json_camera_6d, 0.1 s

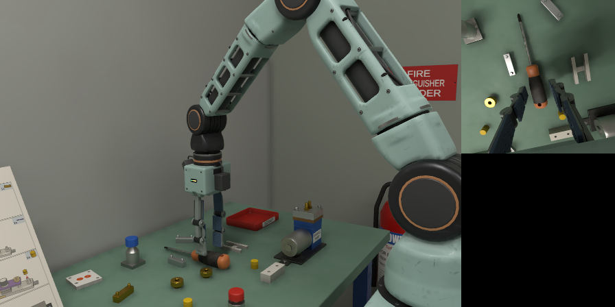R -48 201 936, 2 99 17, 59 -14 79, 48. Base. Camera 402, -2 -99 -16
{"arm": {"position": [-0.048, 0.201, 0.936], "rotation": [-0.805, -0.086, 0.587, 0.593, -0.143, 0.792], "gripper": 0.048}, "base": [0.000, 0.000, 0.000]}

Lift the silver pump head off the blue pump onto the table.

{"arm": {"position": [-0.040, 0.181, 0.936], "rotation": [-0.804, -0.078, 0.589, 0.594, -0.139, 0.793], "gripper": 0.072}, "base": [0.000, 0.000, 0.000]}
